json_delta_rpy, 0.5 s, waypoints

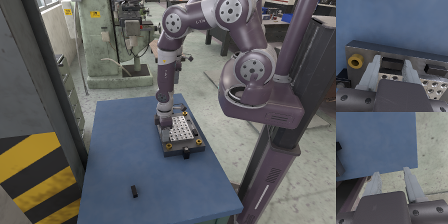R 420 -249 149, 0 0 -100, 51 -86 0, 45. L 350 136 52, 0 -1 -100, 51 -86 1, 45. Base. Camera 138 762 649, 25 -78 -58, -95 -31 2

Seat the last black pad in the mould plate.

{"right": {"position": {"x": 0.1, "y": -0.3, "z": -0.2}, "rotation": {"roll": -0.1, "pitch": 0.0, "yaw": 0.0}}, "left": {"position": {"x": 2.3, "y": 64.2, "z": 31.5}, "rotation": {"roll": 0.4, "pitch": -0.3, "yaw": 2.8}, "grip": 0.56}, "base": {"forward": 0.0, "left": 0.1, "turn_left": 0.0}}
